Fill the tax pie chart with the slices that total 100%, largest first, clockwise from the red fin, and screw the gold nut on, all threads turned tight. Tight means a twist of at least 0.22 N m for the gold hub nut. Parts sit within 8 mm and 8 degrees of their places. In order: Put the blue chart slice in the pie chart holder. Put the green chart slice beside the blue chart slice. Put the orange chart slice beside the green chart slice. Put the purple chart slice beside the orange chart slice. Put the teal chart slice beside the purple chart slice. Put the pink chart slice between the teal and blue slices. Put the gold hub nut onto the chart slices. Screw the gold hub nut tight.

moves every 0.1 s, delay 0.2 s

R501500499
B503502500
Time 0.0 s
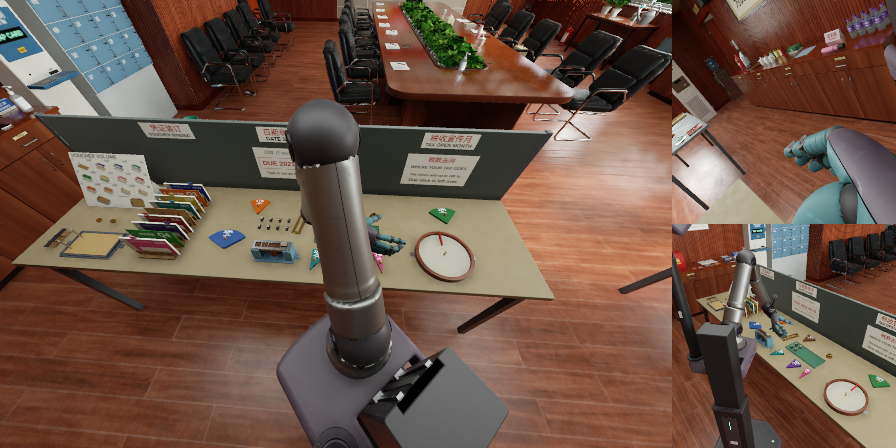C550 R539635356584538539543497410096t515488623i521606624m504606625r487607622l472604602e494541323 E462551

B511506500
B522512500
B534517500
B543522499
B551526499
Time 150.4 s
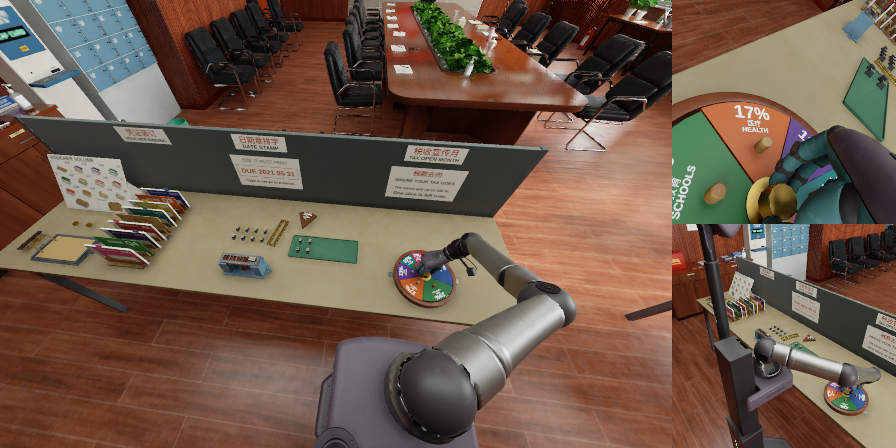C550 R598725365501600500401501514023t515528624i525566625m507566625r490540559l479540553e621625289 E508551

R499500500501571501500
R498500500501571501500i496483494m499484493r499501499l500501499
R497500500501571501500
R498500500501571500500
R499499500501571499500t506534486i497485495m499486494r500501499e443448587
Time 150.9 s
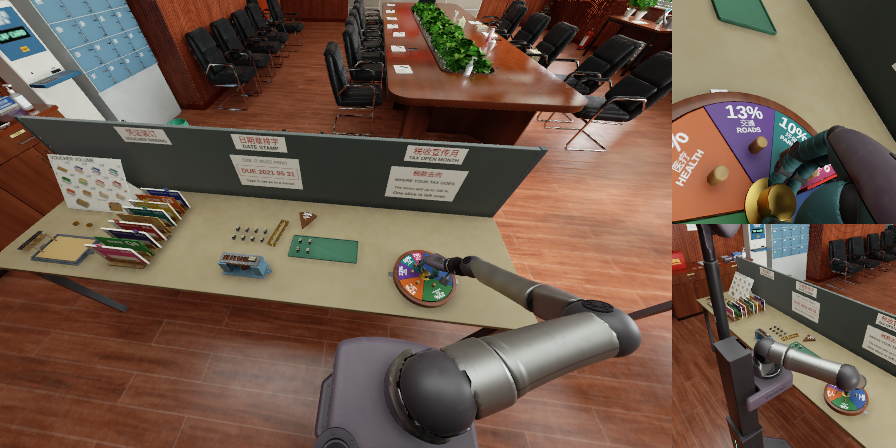C550 R598725366500600499459501591023t515526624i525564625m507564625r490541557l478541551e622606287 E508551

R500499500501571498500
R501499499500571498500e439482571
R501499499499571498500e442492560
R501499500499571498500
R500499501499571498500e460508537
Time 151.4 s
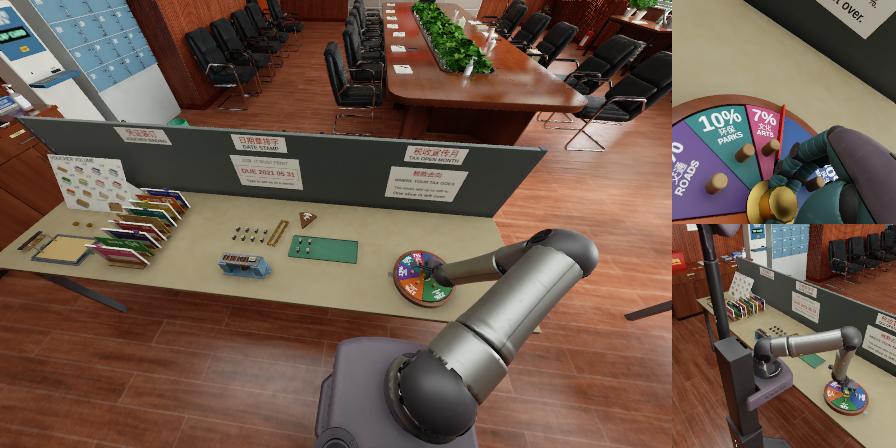C550 R598726366498600501555500584023t513526624i524563625m507564625r490542556l478541551e600592316 E508551

R499499501500571499500
R499499500500571499500t508535486r500501500
R499499500500571500500
R499499501499571501500
R499499501500571501500
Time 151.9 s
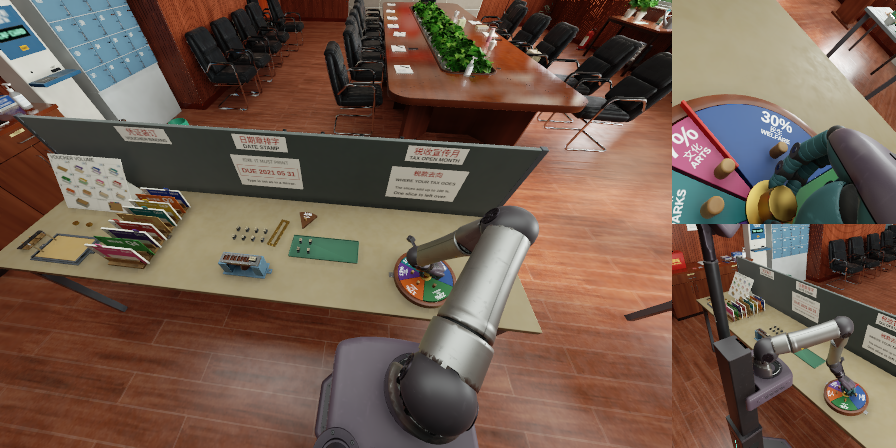C550 R599725365501600501600499499023t514526624i524563625m507564625r490543556l478541551e590597327 E508551

R499499501500571501500
R499499501500571501500
R500498502500570501500
R500498502501564501500
R500497502501557500500
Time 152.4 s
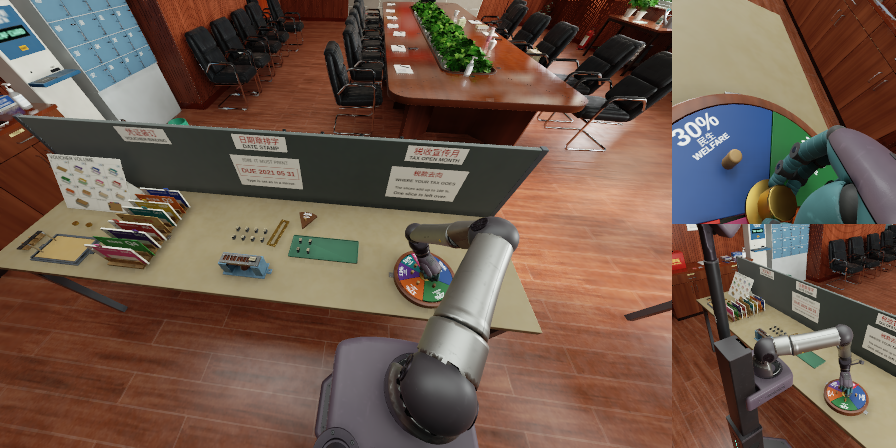C550 R598725364501600500553500415023t515526624i524564625m506564625r490543556l478541551e592611328 E508551

R501497501501549500500
R501496501501543500500
R501496501501536501500
R501496501501532500500
R501497501501527500500
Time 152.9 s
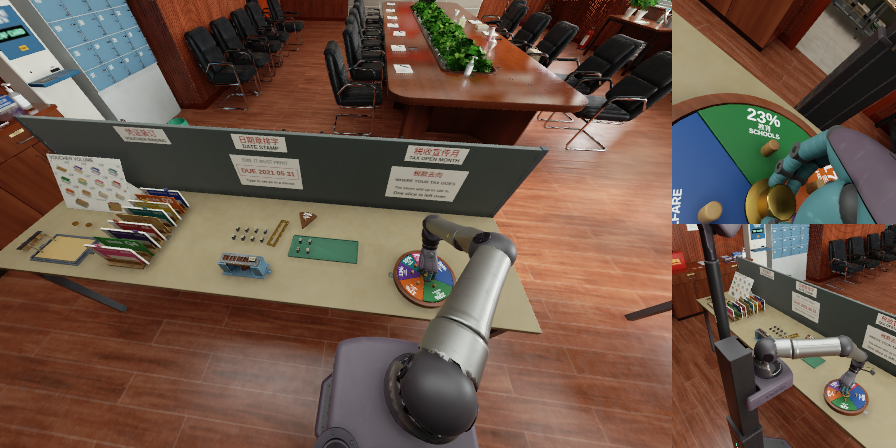C550 R598725364501600500481500402023t515527624i524565625m507565625r490543556l478541551e596619324 E508551

R500497501501524500500t510534486m499483492
R499497501501516501500
hold
R499497501501504500500t514533486i496483494
hold
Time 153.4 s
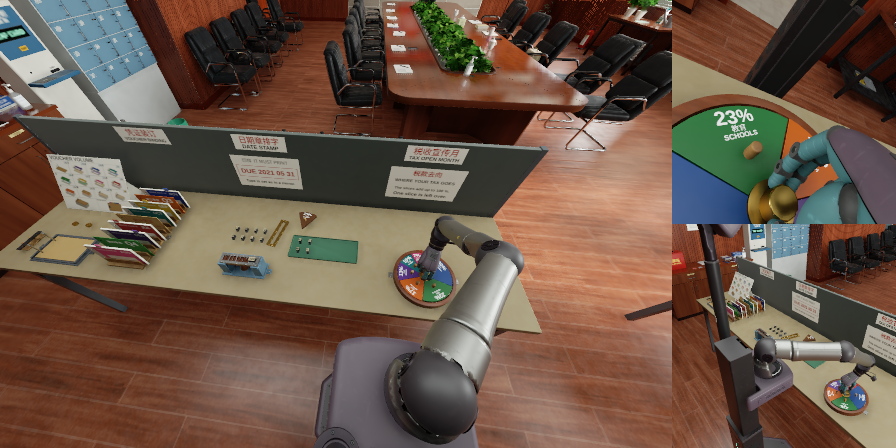C550 R598725365500600500450500413023t511528624i525565625m508567626r490543556l478541551e599622321 E508551

hold
Rt514533486
R502499499500497500500t507518495i498491497m499492497
R502500499500490500500t498500500i500499500m501501501
R502501499501484500500t498498500i500501500m501504501
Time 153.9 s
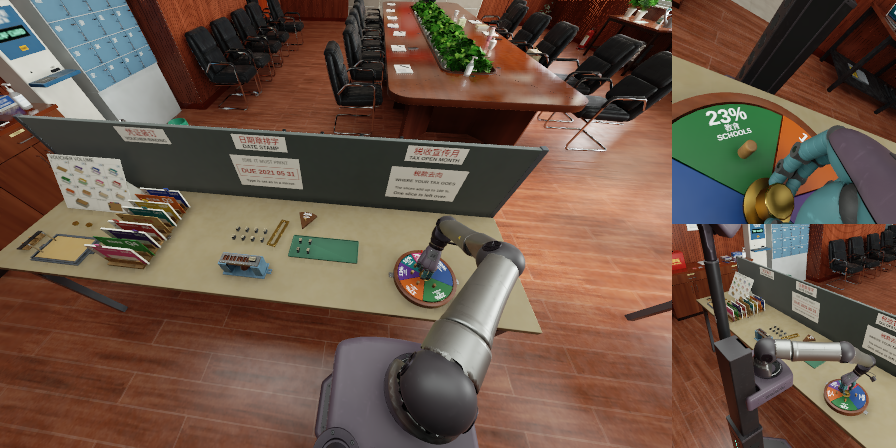C550 R598725365500600500449500414023t513527624i524566626m507565625r490543556l478541551e600622321 E508551

R501501499501480499500t499496500i500503500m501505500
R500501500501479500500t501493499i500507499m500507499r500499502l500499501
R500500500500478500500t502494500i499507499m499506499r500500504l501497503
R500500500500478500500t502497501i499504500m499503500r500499504l500498505
R499500499500478499500t502500501i499500500m499500500r500497504
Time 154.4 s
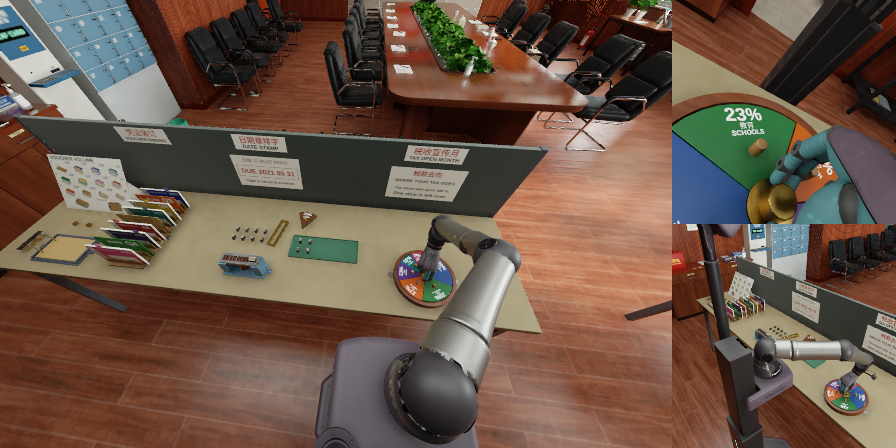C550 R598725365500600500469500405036t512521624i524572625m508572625r490542557l478541552e597620323 E508551

R499500499500482499500i500499500r500497504l500500502
Rr500499505l501500502
Rm500499500
R500499499l501500502
Rl500500502
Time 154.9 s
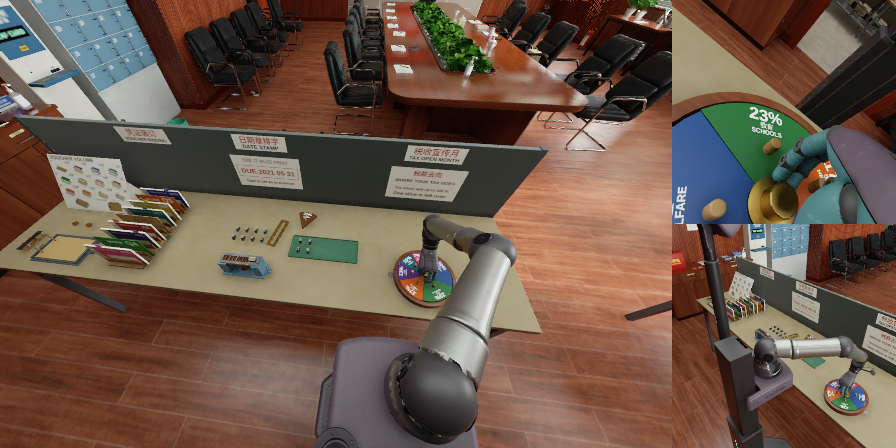C550 R598726365501600500494500400038t514520624i523573625m506574625r490540565l479539557e595618325 E508551

hold
Rt500505500i500496500m500495500
hold
Rt500505500i500496500m500495500
Rt500505500i500496500m500500499
Rt500504500i500496500m500501500
